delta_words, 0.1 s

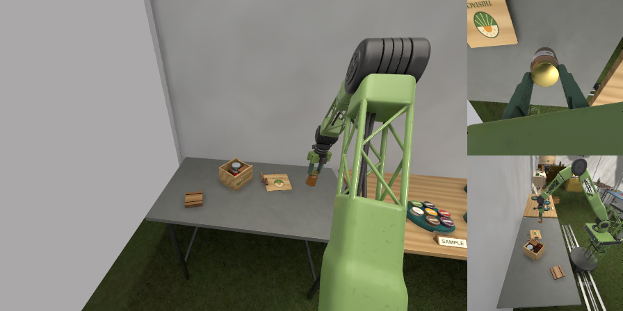R 460 612 765, 0 100 0, 97 0 22, 47. Base. Camera 775, 0 54 84, 100 0 0

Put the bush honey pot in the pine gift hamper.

R left 47 up 37 away 11 cw 2 close 8 B500500500
